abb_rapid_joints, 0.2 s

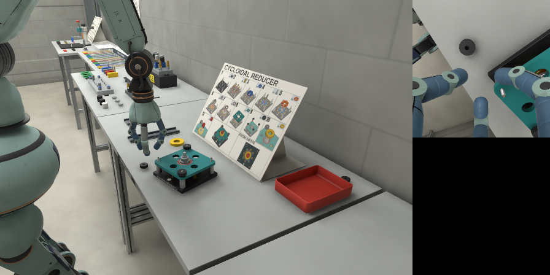R joints 33 31 128 6 18 31, 313 -209 885, 0 -1 -100, 35 -94 1, 36, tips 0 -26 146, 23 13 147, -22 12 147. Torso joints 318. Base. Camera -131 -946 1305, 62 67 -42, 73 -68 0
MoveAbsJ [32.8,30.6,128.3,6.2,17.5,30.6], vmax, fine, tool0;
g_MoveTo 35.9;
Set_thumb [0.0,-26.1,146.3];
Set_index [22.9,13.0,146.6];
Set_middle [-22.2,12.4,146.6];
Set_torso [318.2];
Set_base [0.0,0.0,0.0];

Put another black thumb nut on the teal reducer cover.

MoveAbsJ [29.7,32.7,130.6,10.1,12.9,9.1], vmax, fine, tool0;
g_MoveTo 36.2;
Set_thumb [0.0,-25.6,146.1];
Set_index [22.3,12.5,145.8];
Set_middle [-21.9,12.5,146.3];
Set_base [0.1,0.1,0.0];
